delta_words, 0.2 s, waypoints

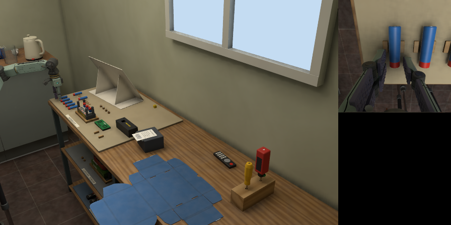R -806 946 2147, 1 100 1, 57 0 -82, 29. Base. Camera 980, -1 45 89, 100 3 0

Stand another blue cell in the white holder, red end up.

R right 0 tipaway 0 close 19 B501500500
